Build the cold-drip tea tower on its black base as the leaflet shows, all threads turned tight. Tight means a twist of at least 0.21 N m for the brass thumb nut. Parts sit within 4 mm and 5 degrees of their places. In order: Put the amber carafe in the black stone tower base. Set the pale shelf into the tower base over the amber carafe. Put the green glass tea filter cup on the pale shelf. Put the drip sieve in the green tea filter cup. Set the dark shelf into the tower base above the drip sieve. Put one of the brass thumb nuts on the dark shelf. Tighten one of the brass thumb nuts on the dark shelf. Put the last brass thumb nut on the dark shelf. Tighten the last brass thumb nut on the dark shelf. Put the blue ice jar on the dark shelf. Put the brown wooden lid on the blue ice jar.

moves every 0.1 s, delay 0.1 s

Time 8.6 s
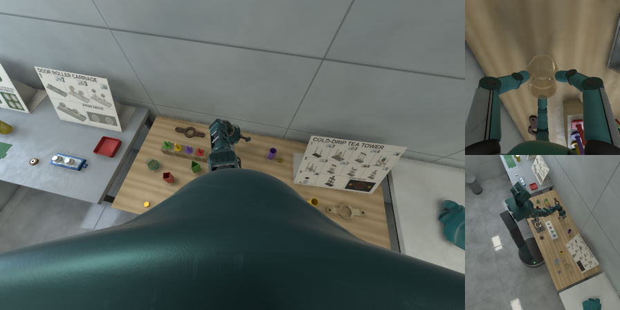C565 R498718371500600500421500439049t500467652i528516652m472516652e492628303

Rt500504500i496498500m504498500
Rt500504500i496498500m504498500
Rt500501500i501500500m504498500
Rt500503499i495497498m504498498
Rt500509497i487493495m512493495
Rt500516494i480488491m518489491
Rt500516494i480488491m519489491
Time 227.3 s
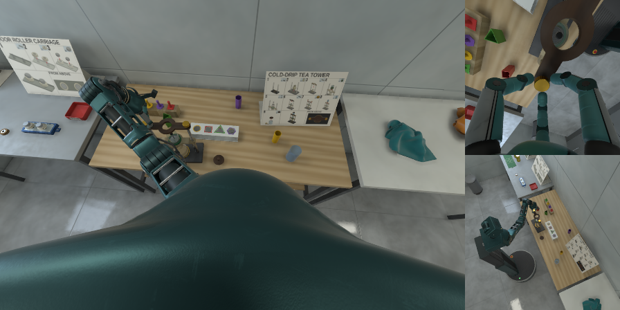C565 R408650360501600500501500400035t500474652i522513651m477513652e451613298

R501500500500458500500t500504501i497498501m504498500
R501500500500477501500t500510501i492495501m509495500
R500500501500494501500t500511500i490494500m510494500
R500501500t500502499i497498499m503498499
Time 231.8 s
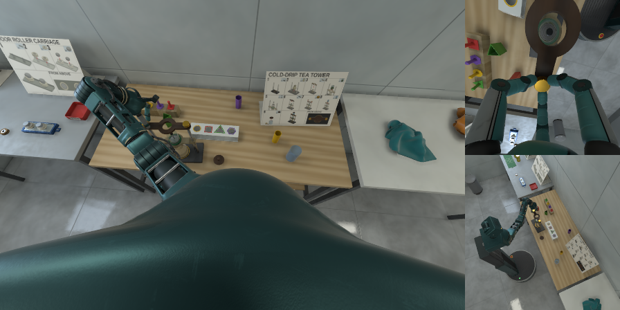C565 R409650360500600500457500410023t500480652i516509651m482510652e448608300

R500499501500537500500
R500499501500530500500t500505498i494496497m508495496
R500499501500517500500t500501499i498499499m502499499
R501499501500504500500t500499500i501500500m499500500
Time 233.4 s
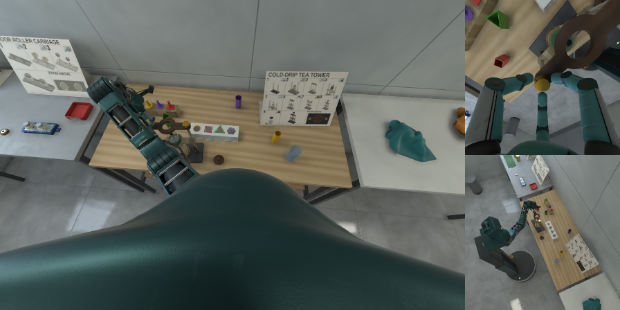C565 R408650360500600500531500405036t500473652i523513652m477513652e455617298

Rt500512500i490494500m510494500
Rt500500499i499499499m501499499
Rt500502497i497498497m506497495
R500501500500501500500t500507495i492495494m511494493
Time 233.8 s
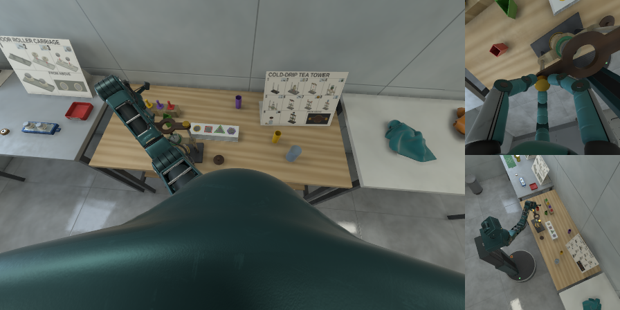C565 R409649360500600500547500412025t500480654i517510653m481511654e457617299

R500500500500512500500t500506497i494497496m508495495
R500499500500532500500i495497497
R500499500500547500500i496498498
R500499500501552500500i495497498m508495496
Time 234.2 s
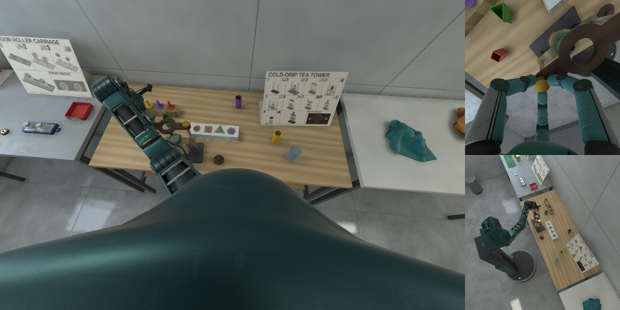C565 R408650360500600499528499404023t500480651i516509651m482511652e455616298

R500499500501553500500t500506497i494496497m510494495
R500499500500553500500t500507497i492495496m511493495
R500499501500549499500t500508497i491495496m511493495
R500499501501541499500m511493495
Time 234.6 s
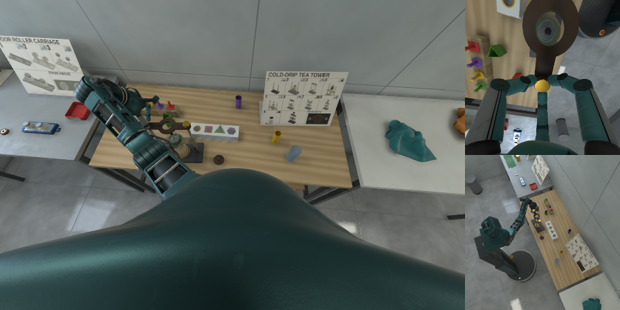C565 R409650360500600500453499412023t500480651i516510651m482510651e447607300

R500499501501536500500m511493494
R500499501500527500500t500504498i495497498m506496497
Rt500500499i499500500m501500500
Rt500499500i501500500m499501500
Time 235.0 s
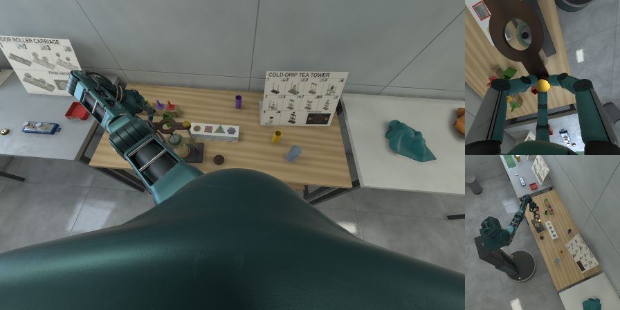C565 R409650360501600500415501447023t500481651i517510651m482510651e441591305

R500499501500499501500t500498500i501500499m499501500
R500500500500491501500t500498500i501501499m498501500
R500501500500477500500t500497500i501501499m498501500
R500501499500466500500m498501500
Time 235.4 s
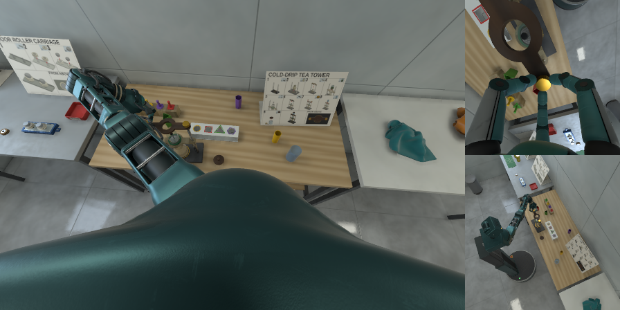C565 R408649360500600500416500445028t500479651i520511651m480511652e442592305

R500500499500458500500
R500500499500452500500t500499500i501501500
R501500500500449500500t500498501i502501501m499501500
R502501500500448500500t500497501i503501501
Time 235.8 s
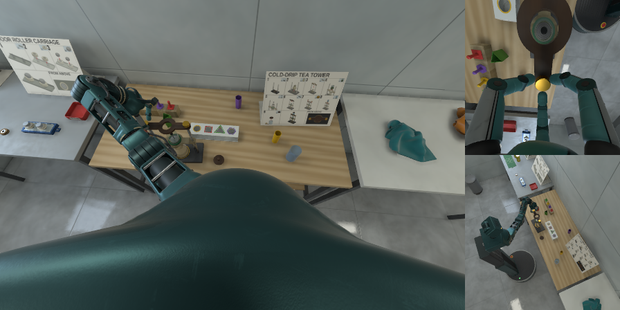C565 R408650360500600500461500408031t500476651i520512651m478512652e448608299

R502501501500448500500m498501500
R501500500500449500500t500500501i501501501m500500501
R500499501500463500500t500506501i495497501m505497501
Rt500512500i491495500m510494500
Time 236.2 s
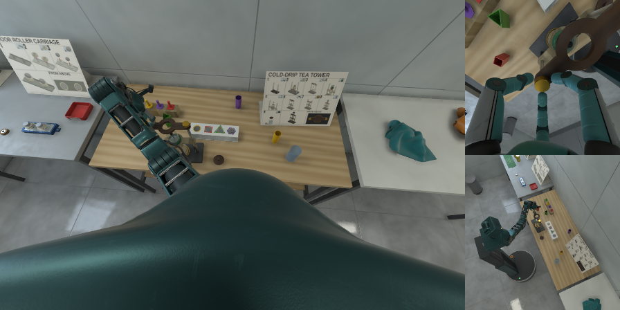C565 R409650360501600500534500406036t500474652i523513652m477513652e455617298

R500500500t500511500i490494500m510494500
Rt500502498i498499498m504498497
Rt500505496i495497496m508495494
R501501500500501500500t500508494i491495493m512493492
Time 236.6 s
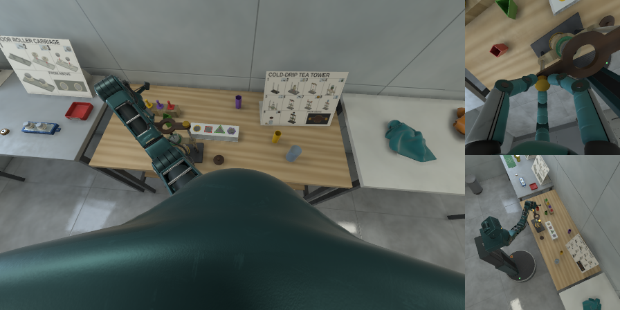C565 R409649360500600500547500412024t500480654i517510653m481511654e457617299

R500500500500516500500t500507497i494496497m509495496
R500499499500536500500t500506497m509495496
R500499499500549500500i495497498
R500500500500552500500t500507497i494496497m510494496
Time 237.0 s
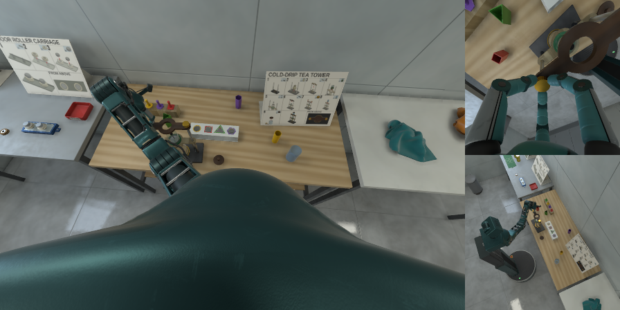C565 R408650360500600500524500403023t500480652i517510651m482511652e454616298

R500499500501553500500t500508496i492495496m511493494
R500499500501553499500t500509496i491495495m512492494
R500499501500547499500i490494495
R500499501500540500500
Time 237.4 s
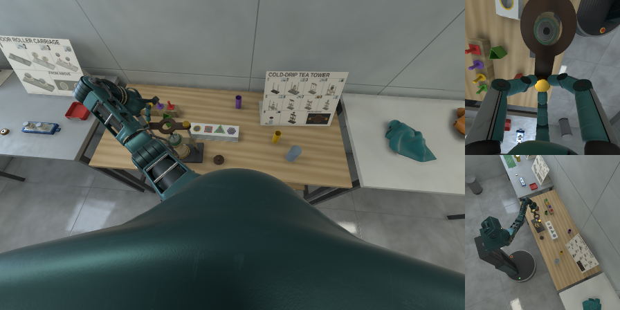C565 R409650360500600500450500413023t500481652i516510651m482510652e447606300

R500499501501536500500
R500499501501525500500
R501499501500512500500
hold
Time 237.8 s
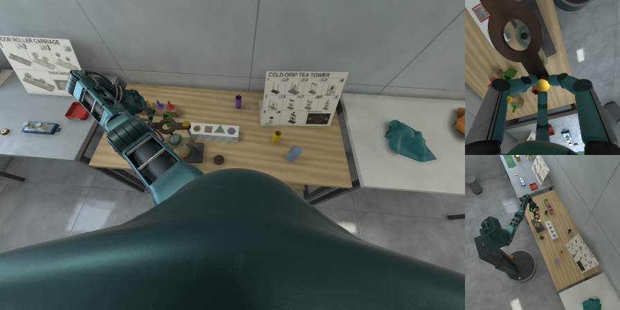C565 R409650360501600500414501448023t500481652i517510651m482510652e441590305

hold
Ri491494495m511493494
R500499501500499501500t500504499i495497498m505497498
R500499501500498501500t500499500i500500501m500500501
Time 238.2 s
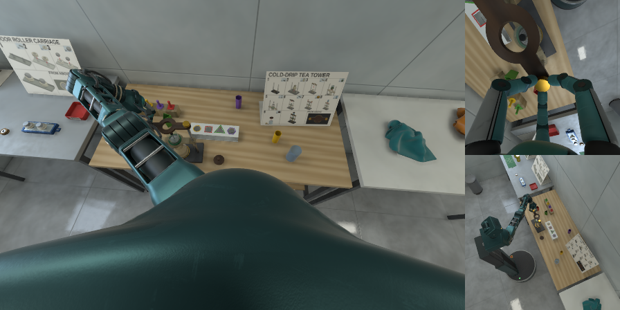C565 R409650360501600500413501451023t500481652i517510651m482510652e441588306

R500499501500497500500i501500500m499501500
R500500501500495500500t500499499i501501499m499501499
R499501501500483500500t500498500i501501499m498501499
R500501500500471500500t500496500i502501499m497502500
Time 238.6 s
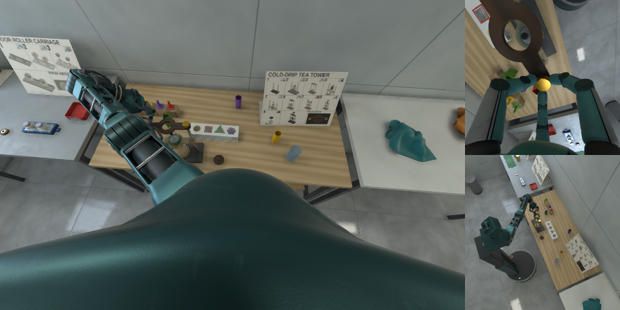C565 R408650360500600500416500445027t500479651i519511652m481511652e441590305

R500500499500463500500i502501499
R501500499500456500500i502501500
R501500500500450500500t500498500m499501500
R501500500500448500500t500498500i502501501m499501500
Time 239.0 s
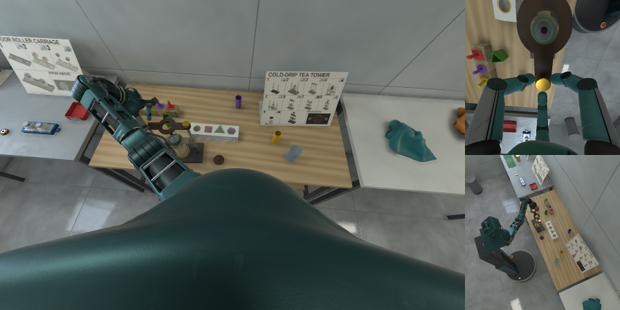C565 R408650360500600500460500408033t500476652i522512651m478513652e447606300

R501500500500448500500t500498501
R501501500500448500500t500498501
R501500501500454500500t500502501i498499501m503499501
R501500501500473500500t500509500i493496500m508496500
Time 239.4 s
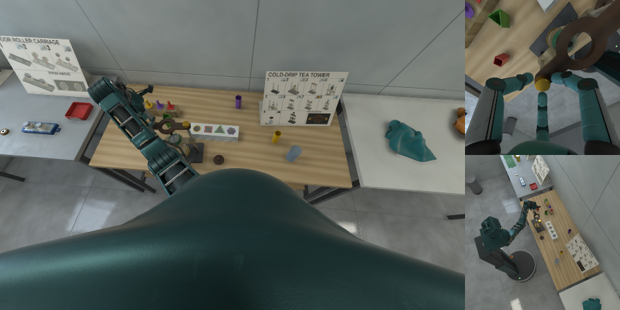C565 R408650360501600500534500406036t500473652i523513652m477513652e454616298

Rt500512500i490494500m510494500
Rt500504499i497498499m503499499
R500500500t500501498i498499498m505497497
R500500500499501500500t500504496i494496495m509495494
